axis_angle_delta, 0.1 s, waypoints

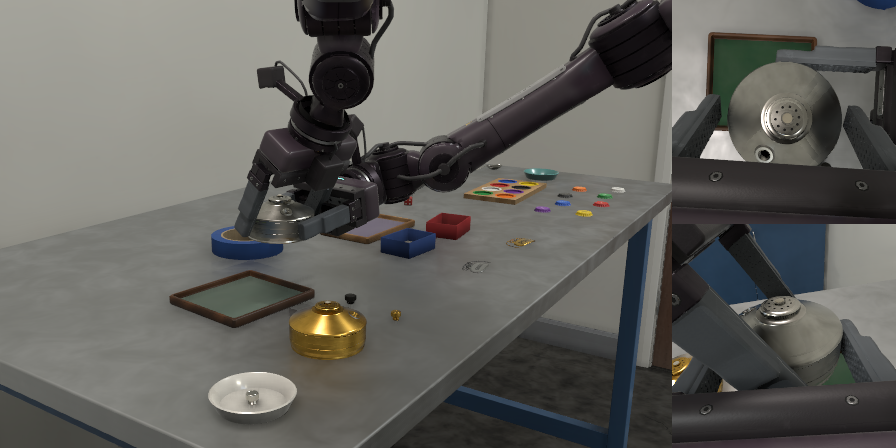R 629 125 957, 10 98 -15, 100 -10 0, 84. L 629 128 966, 51 -6 -86, -9 -100 1, 99. Camera 28 767 1184, 61 -75 -25, -78 -63 0

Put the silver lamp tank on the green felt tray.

right position: -0.1 0.1 0.0; gripper: 7.4
left position: 0.0 0.0 0.0; rotation: 0.78 0.45 0.43 0.7; gripper: 4.6
